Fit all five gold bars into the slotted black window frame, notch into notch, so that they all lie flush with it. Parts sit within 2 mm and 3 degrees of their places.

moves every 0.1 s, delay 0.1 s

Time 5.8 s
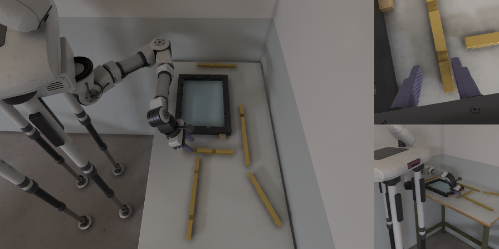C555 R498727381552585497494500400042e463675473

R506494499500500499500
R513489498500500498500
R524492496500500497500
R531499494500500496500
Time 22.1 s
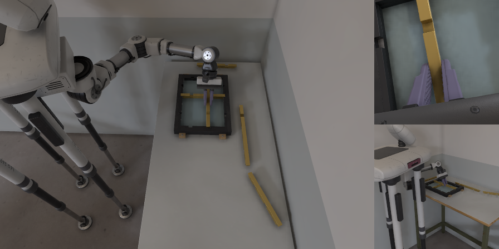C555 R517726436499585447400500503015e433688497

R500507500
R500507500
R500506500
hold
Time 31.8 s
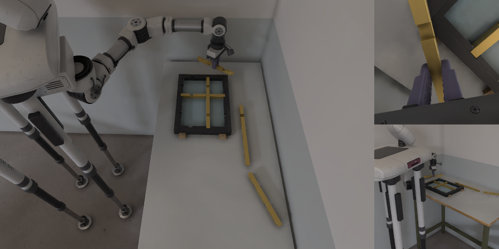C555 R528718493501600500440501420015e437665495

R496499482500519500500
R496499482500519500500
R495499482499519500500
R495500482499519500500
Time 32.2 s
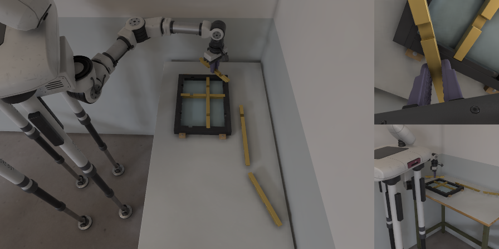C555 R526718485501600500420501439015e436665495

R495500482500518501500
R496500482500518501500
R496499482500519500500
R495499483500519500500
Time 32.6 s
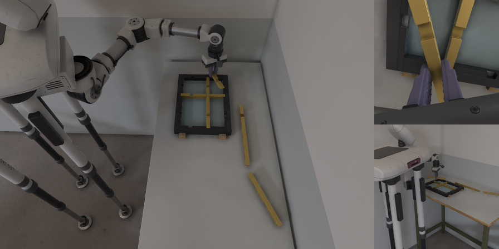C555 R524718478500600500407500463015e436665496

R495499483500519500500
R495499482499519500500
R495499482499519500500
R495499482500519500500
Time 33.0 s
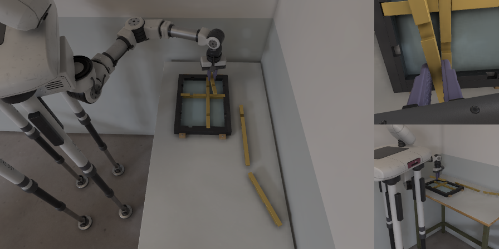C555 R522718470500600499400500491015e435665496

R496499482500519500500
R496500482500519500500
R495500482500519500500
R495499482500519500500
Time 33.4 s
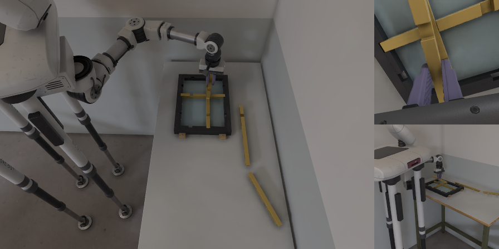C555 R520718463500600500402500519015e436665495

R495499482500519500500
R495500482500519500500
R496500482500519500500
R496499483500519500500
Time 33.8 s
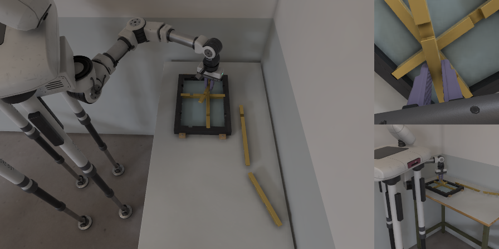C555 R518718455500600500411500545015e437665495

R495499483500519500500e504504498
R495499482500519500500
R495499482500519500500
R496500482500519500500
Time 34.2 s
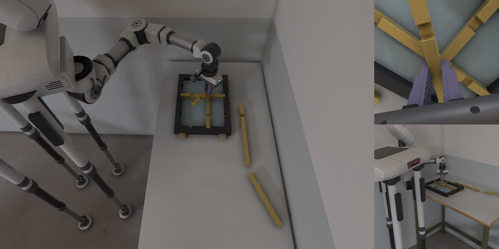C555 R516718448500600500427500568015e439666494

R495500482499518500500
R495500482499519500500
R495500482500519500500
R496500482500519500500
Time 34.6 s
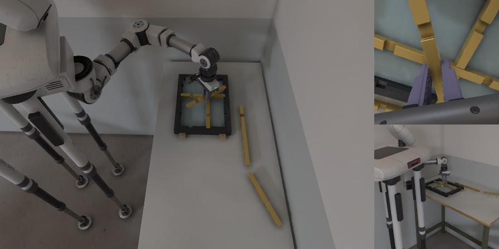C555 R514718440500600500449500586015e441667493

R496500482500519500500
R495500482500519500500
R495501482500519500500
R495502482500518500500
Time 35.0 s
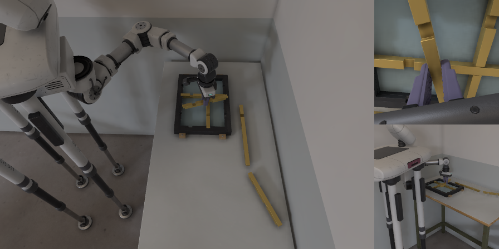C555 R512718432500600500475500597015e444667491

R495503481500517500500
R496506482500513499500
R496509484500509500500
R497507491500505500500
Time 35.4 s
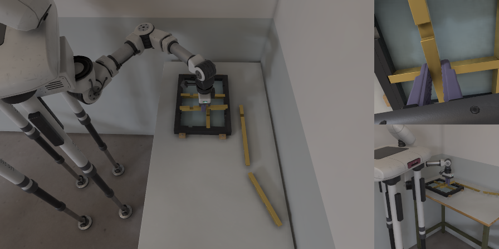C555 R511720425501600501498499600015e447668489

hold
hold
hold
hold
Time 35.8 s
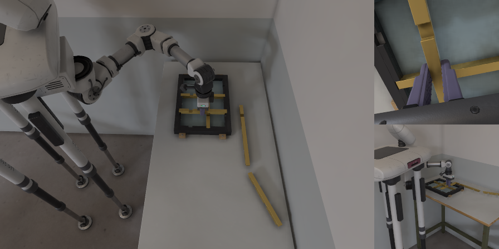C555 R510722422501600500503499600015e448669488

R500502499
R500504499499500500500
R500507499
R500509500
R500509500
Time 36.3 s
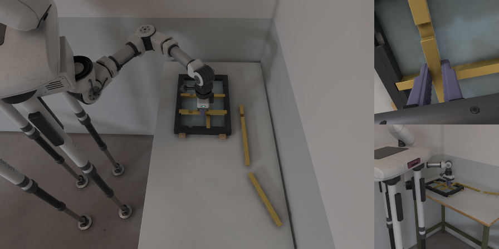C555 R510724422501600500503500600015e448670488

R500508500
R500508500
R500508500
R500507500
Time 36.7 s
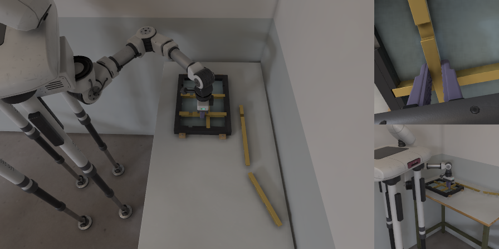C555 R510727422501600500503500600015e448672488

R500505500
hold
R500501500
hold
hold
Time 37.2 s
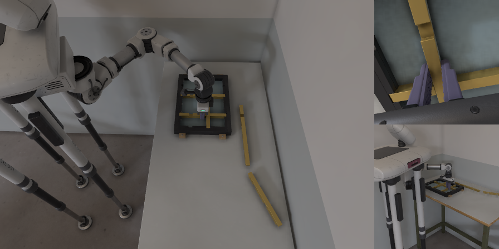C555 R510729422501600500503500600015e448673488

R500501500500500500513
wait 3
R500500500
hold
hold
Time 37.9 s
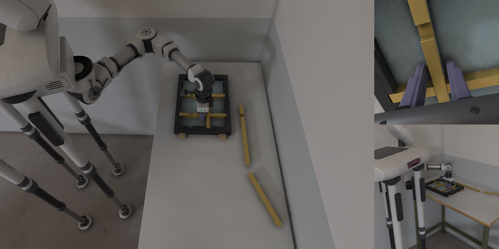C555 R510730422501600500503500600028e448673488

hold
R500489500
R501477499500499500500
R507473495497495497500
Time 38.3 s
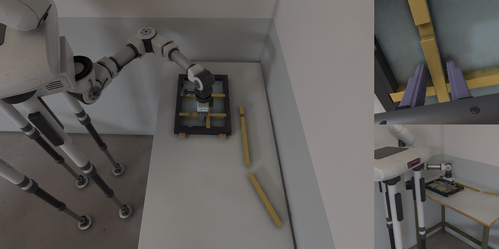C555 R510728422501600500503500600028e448672488

R514477490494491494514
R517484488492488492500
R516490488491487492500
R516494488490486493500e498511502
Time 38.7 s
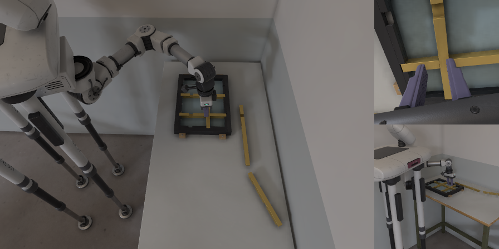C555 R515718419508599493492508599028e448670488

R517495488490486494500e500515501
R517496487489485495500e501515500
R517497486489485495500e501510500
R517499486489485497500
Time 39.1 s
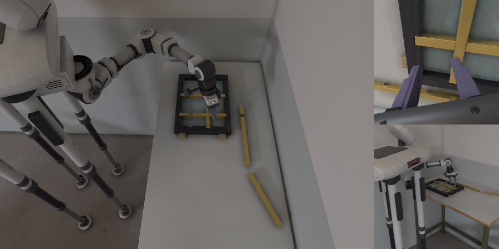C555 R522716413520596481473524593042e448674488

R518498487488486498500
R518499486488486500500
R517500486488485501500
R517499485488486502500
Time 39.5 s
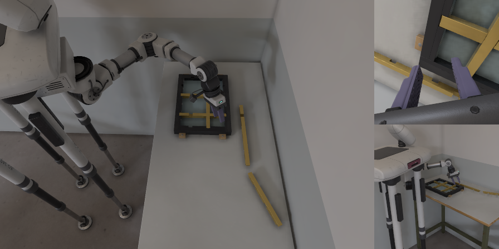C555 R529715408528591470455539580042e449679487

R517500486488486504500
R517500486489486506500
R517500486489486507500
R516500486490487507500
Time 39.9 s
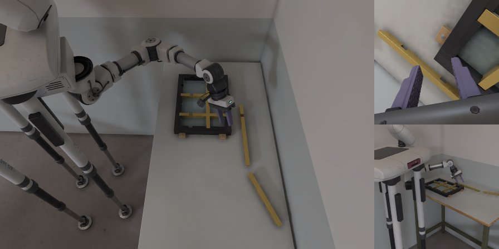C555 R536715402530587461438548561042e453683484

R516500487490487508500
R515500487491488510500
R515501487491488512500
R515502487492489512500
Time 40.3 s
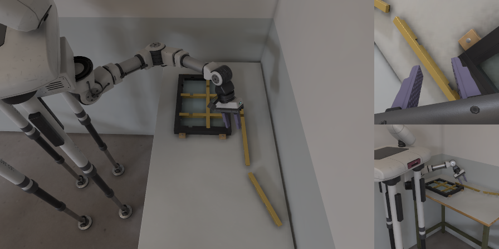C555 R543715396527585454422547541042e458685478

R514502487493489513500
R513503488494489514500
R512503488494490514500
R512505489495490515500
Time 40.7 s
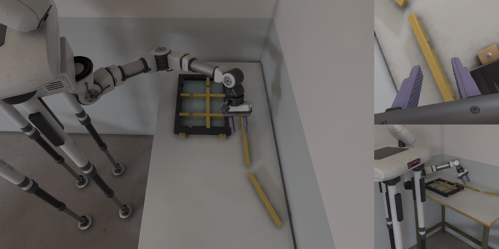C555 R549715391519584448409534523042e465686470

R511506489496491516500
R510508490497491515500
R509510492497492514500
R506513494498494512500
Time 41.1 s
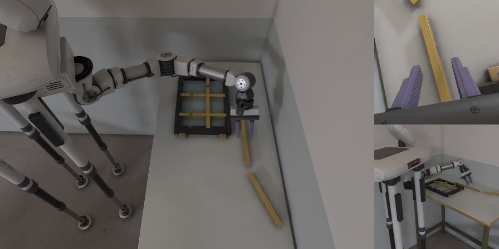C555 R554718386507583444401514508042e471685460

R504514495499496509500
R502510498
hold
hold
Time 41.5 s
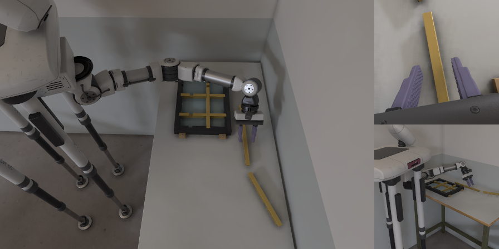C555 R556723384500582443400501501042e474686454

hold
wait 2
R501507499
R501514499
R500518500
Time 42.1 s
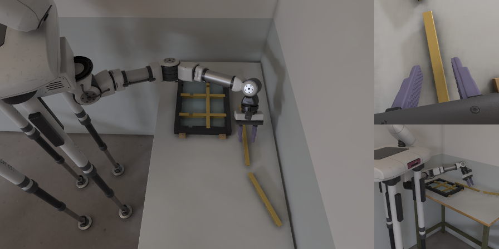C555 R556723384500582443400501501042e474687454

R500515500
R500509500
hold
hold
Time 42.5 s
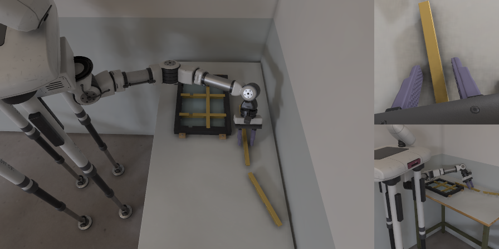C555 R557730384500582443400501501042e474690454

R500500500500500500460
R500500500500500500460
R500500500500500500460
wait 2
R500500500500500500472
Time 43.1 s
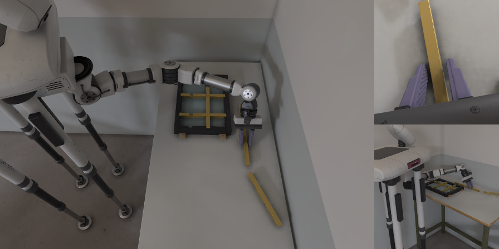C555 R557730384500582443400501501021e474690454

hold
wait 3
R500489500
R498479502
R489471509
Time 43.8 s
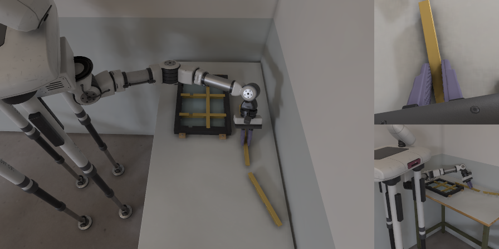C555 R557729384500582443400501501015e474689454

R478470518
R469477525
R463486529
R460494530
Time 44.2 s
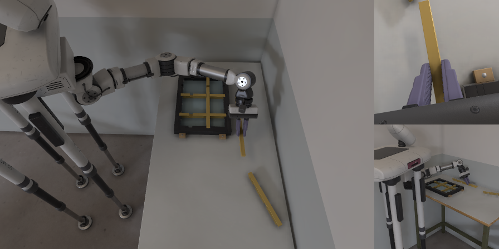C555 R548718391501582443400502501015e469686464

R459497531
R459499531
R459499532500501500500
R459499531e463512529
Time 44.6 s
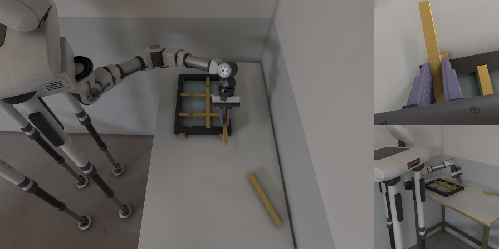C555 R531716403501582443400501501015e455689481

R459499531
R459500531
R459501531
R461502530
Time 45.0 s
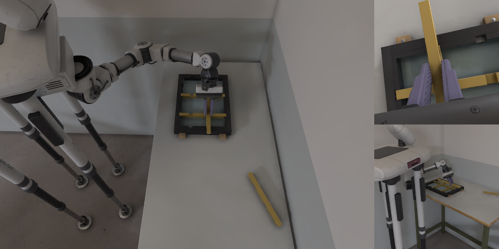C555 R514716416501582443400502501015e438693493

R463504528
R472508521
R481510514
R491507507
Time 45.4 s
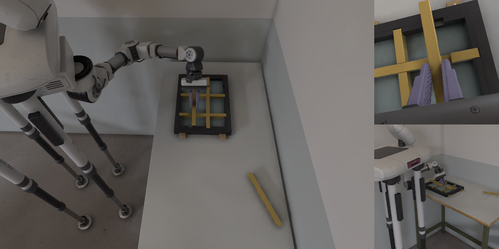C555 R499718427501582443400502501015e422697499

hold
R500500501
hold
R500500500
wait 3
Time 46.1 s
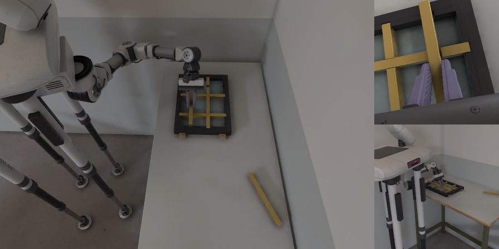C555 R497720429500582443400501502015e419699500

R499502500499501500500
R499505501
R499507501499500500500
R500508500
R500508500
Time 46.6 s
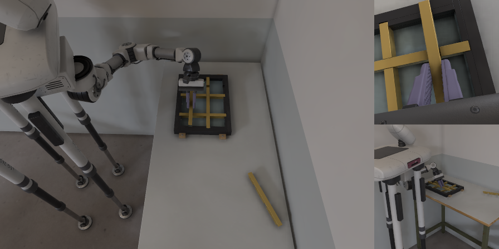C555 R497722429499581442400501502015e418701500

R500507500
R500505500
R500504500
R500504500501500500500
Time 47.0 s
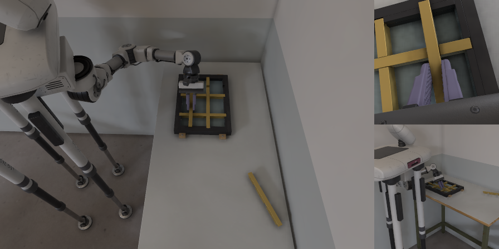C555 R497725429500581442400501502015e418702499

R500505500
R500505500502500500500
R500505500
R500503500
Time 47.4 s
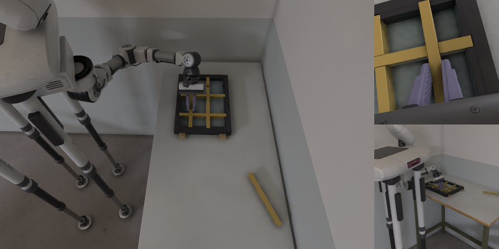C555 R497727429499582443400501502015e418703499

hold
hold
R500501500500500500513
hold
R500500500
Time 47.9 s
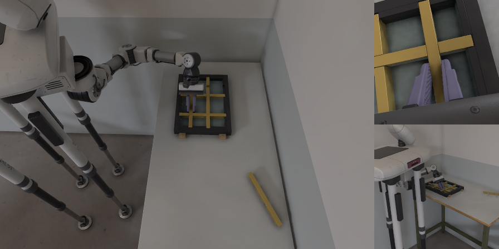C555 R497728429500582443400501502015e418703499

hold
hold
R500500500
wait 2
R500489500
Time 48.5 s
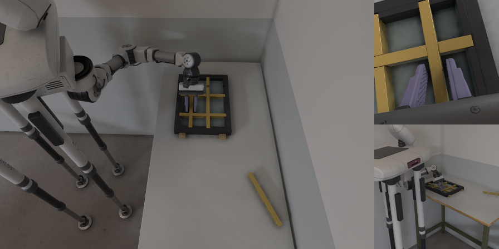C555 R497728429500582443400501502028e418703499

R502477498
R509470487500499500500
R517471475500498500514
R524480463500497500500
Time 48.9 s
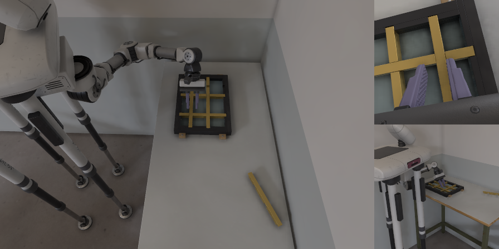C555 R499718425500582443400501501028e421698499

R528489457499495500500
R530496455499494500500
R531499455499494500500
R531501455499494499500
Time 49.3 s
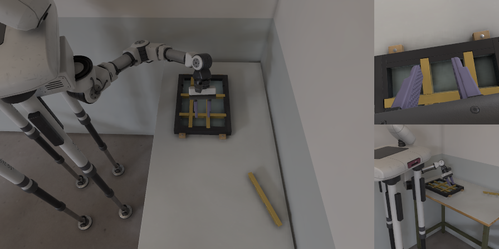C555 R511714408504582443400501495042e437693494

R531501455500494499500
R531501455500494499500
R531501455499494499500
R531501455499494499500
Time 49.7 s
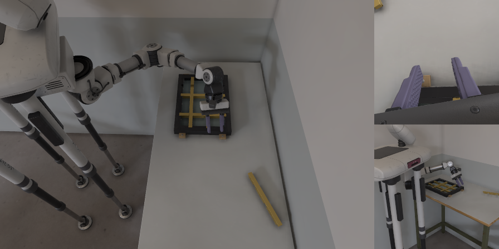C555 R524714389509581443401501487042e453689483

R530500455499494500500
R530501455499494500500
R531501456499494499500
R531501456499494499500
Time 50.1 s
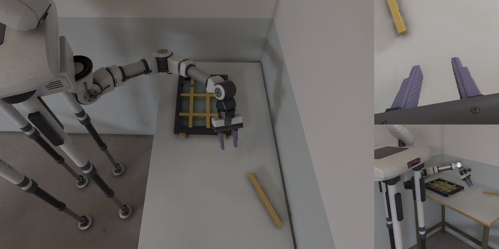C555 R537714370513581442402501479042e466686468

R531501456499494499500
R531502455499494499500
R531502456499494499500
R531502456498494499500
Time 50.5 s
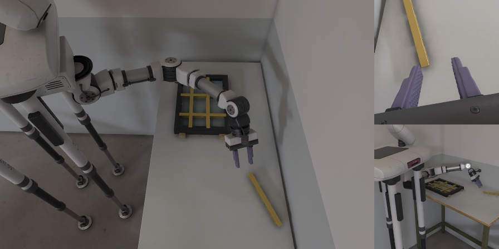C555 R550714351518579442404501471042e476683451

R531504456498494499500
R530509458499494499500
R527514462499495499500
R519519473
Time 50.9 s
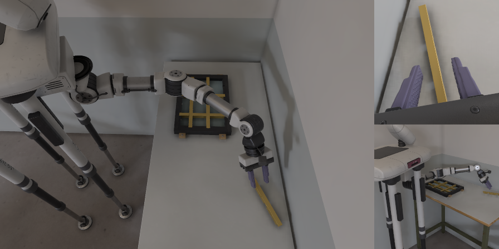C555 R563716332523578442407501464042e482681429

R511521485500498500500
R505515496
hold
R501500501
